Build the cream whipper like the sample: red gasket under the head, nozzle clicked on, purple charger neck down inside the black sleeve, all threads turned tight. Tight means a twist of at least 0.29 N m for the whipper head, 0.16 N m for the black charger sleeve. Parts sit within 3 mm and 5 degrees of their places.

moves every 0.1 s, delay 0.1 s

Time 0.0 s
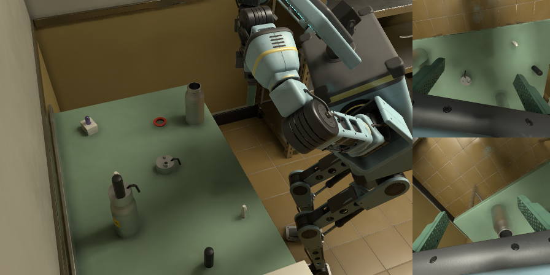C545 R539698564501600500498500400110e567659635 L534677480500600500498500400110e560649413

hold
R500497500e495505500 L501497500e494504501
R501489500e489510499 L501489500e487508503
R500480500500500501500e486509497 L500480500500500501500e484506506
R500474500e486504495 L501474500e488497507
R501473500e490498494 L501473500e496486505
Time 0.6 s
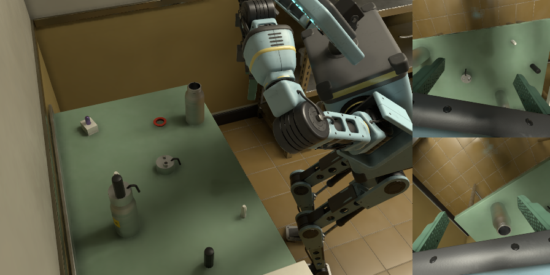C545 R539692564500600500498500400110e564662634 L534670480499600500498500400110e556651415

R501478500e493495495 L501478500e502481502
R500483500e494497494 L500482500e503481500
R499489500e495499496 L498489500e503483499
R498498500500500499500e495505495 L497498500500500499500
Re496507497 L498503500
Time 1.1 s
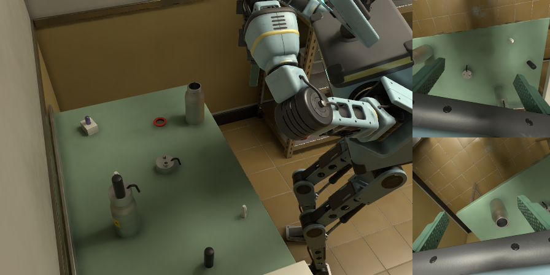C545 R539681564500600500498500400110e560661631 L534660480499600500498500400110e556642416

hold
hold
hold
R500500500 B500500501
B503497507
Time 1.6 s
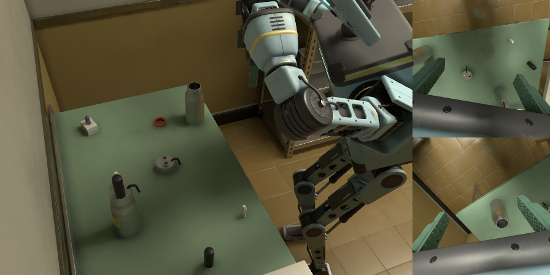C545 R539682564500600500498500400110e559662631 L534661480500600500499500400110e556642416

B508493518
B514489531
B519485543
B523481553
B527478561
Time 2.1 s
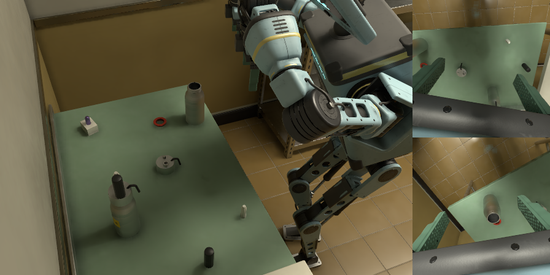C545 R528682559500600500509500400110e544663628 L532661475500600500509500400110e560642414

B531476568
B533475573
B534474576
B535474578
B535474577
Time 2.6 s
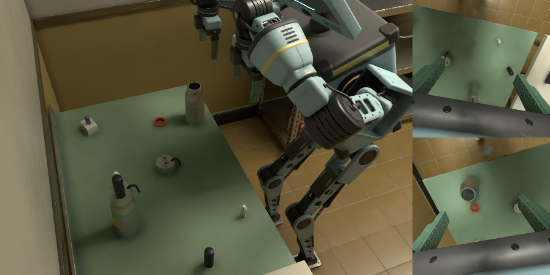C545 R503682542501600500535500406110e501662613 L529661461500600500535500406110e571642410

B533475574
B530476568
B527479560
B523482552
B519485543
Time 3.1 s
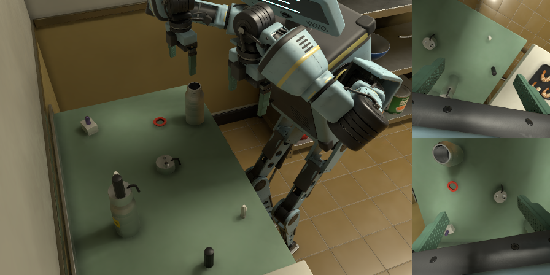C545 R483683519501600500558500418110e463662587 L529661448500600500558500418110e584642409

B513489532
L501500500 B508493519
R502499501
hold
hold
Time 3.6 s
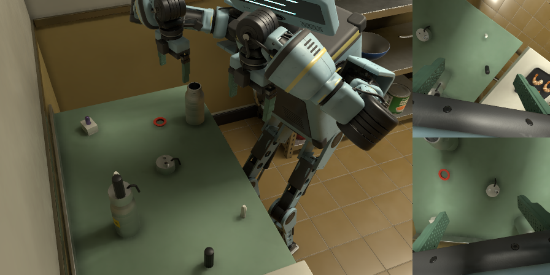C545 R479683511501600500564500423110e450662574 L530661443500600500564500423110e589642410

hold
hold
hold
hold
R499501500500500500464 L500501502
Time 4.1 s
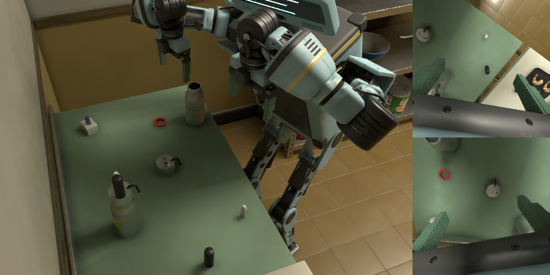C545 R479682511500600500564500423110e451662574 L530661444500600500564500423110e589642410

R494509502500499500500e500501509 L497504512504501502500e502499500
R486519505500497500500e499501519 L493509524509502503500e499502499
R478529508500496500500e500501528 L490514538515502504500e494510497
R472537510500495500500e501503532 L487518549520502504500e489517496
R471542511500494500500e501510529 L486519553524501503500
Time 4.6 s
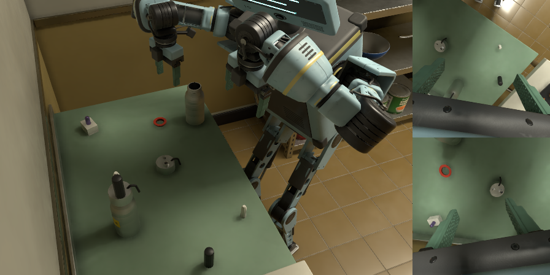C545 R472692513501600500567500426074e450663581 L527666456495599516562516423110e588644409

R472543513500494500500 L487518554526500501500
R476544515500494500500 L487519554527498499500
R480545518500494500500 L487522553528495496500
R485544521499494501500 L488522552528493493500
R490545525500494501500 L489524551528492490500
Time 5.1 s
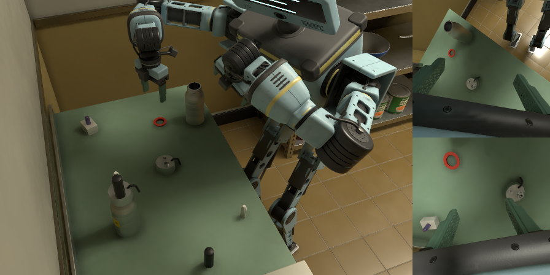C545 R459716521501600500575500434074e451673596 L520677485495580560566548442110e580658407

R496544528500494501500 L489526547527490488500e487542500
R502543529500494500500 L489528545527488485500e488544502
R505542530500494500500 L489530542526487483500e490547504
R506541531500494500500 L488532541525485482500e492547507
R504541531500495500500 L488534539523484481500
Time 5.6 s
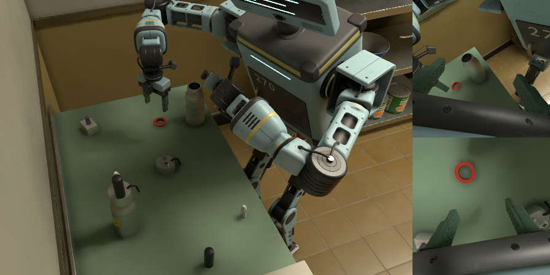C545 R458740537500600500583500444074e456682613 L514692509495544590587546482110e572681408

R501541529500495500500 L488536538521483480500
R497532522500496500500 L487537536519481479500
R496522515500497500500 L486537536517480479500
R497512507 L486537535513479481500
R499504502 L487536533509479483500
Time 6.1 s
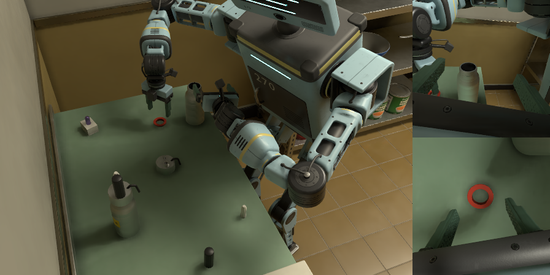C545 R458757549500600500587500450074e463685624 L507711529473516595596510526110e568702414

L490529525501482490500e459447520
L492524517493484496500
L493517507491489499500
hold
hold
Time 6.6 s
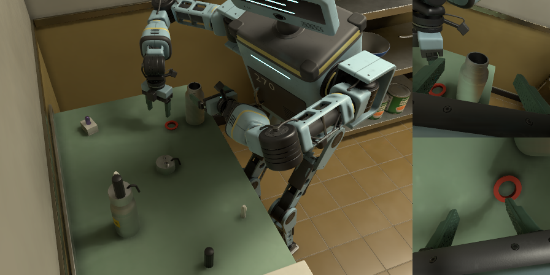C545 R458757549500600500586500450074e463686625 L502724539451522584586500551110e550679426

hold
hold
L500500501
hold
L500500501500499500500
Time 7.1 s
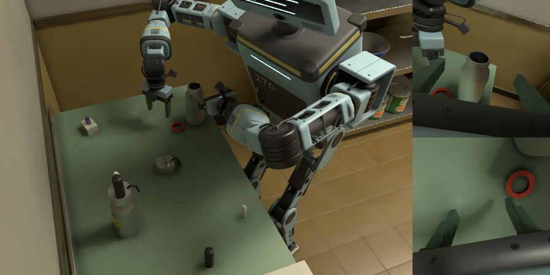C545 R458757549500600500586500450074e463686625 L502724539450522584586500551110e550678426

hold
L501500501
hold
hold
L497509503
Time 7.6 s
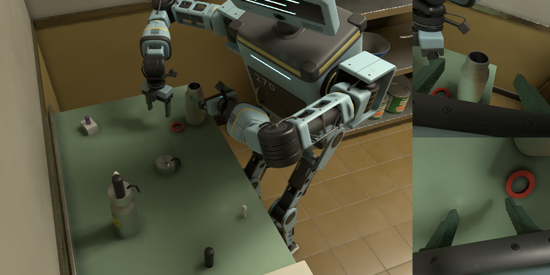C545 R458757549500600500586500450074e463686625 L502724539450523583586500552110e549677427

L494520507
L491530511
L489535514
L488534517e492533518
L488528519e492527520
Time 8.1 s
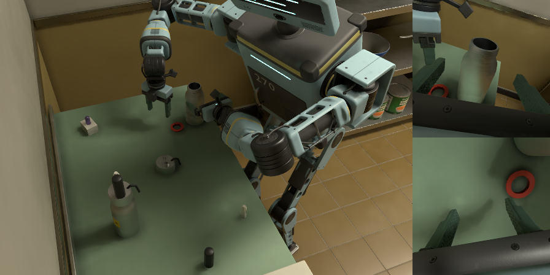C545 R458757549500600500586500450074e463686625 L498737545450522584586500551110e547690431

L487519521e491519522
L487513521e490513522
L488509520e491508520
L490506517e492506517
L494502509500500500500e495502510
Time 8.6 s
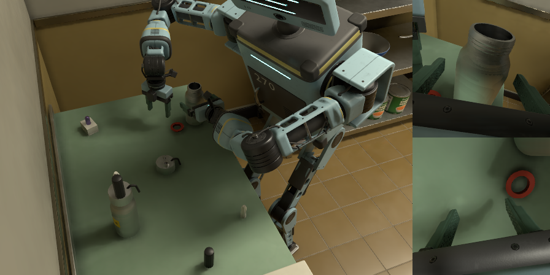C545 R458757549500600500586500450074e463686625 L492746556450522584586500551110e542700443

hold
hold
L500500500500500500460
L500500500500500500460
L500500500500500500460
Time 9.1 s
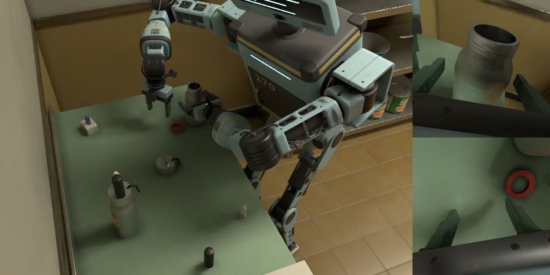C545 R458757549500600500586500450074e463686625 L491746557450522584586500551103e541701445

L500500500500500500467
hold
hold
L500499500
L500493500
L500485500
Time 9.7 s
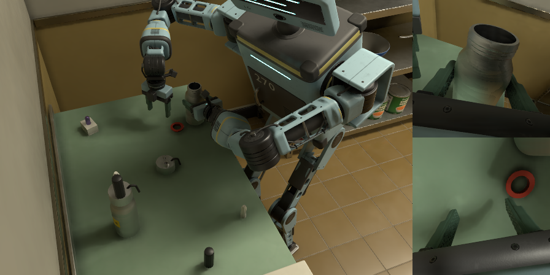C545 R458757549500600500586500450074e463686625 L491746557450523584586500551075e541701445

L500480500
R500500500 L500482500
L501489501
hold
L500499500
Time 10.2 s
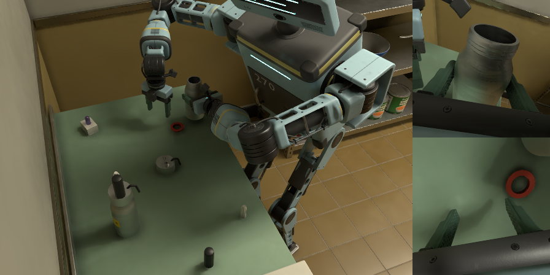C545 R458757549500600500586500450074e463686625 L491739557450523584586500551075e539693445

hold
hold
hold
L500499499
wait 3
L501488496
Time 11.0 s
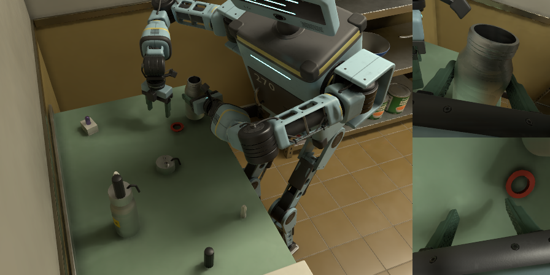C545 R458757549500600500586500450074e463686625 L490739557450523584586500551075e539693445

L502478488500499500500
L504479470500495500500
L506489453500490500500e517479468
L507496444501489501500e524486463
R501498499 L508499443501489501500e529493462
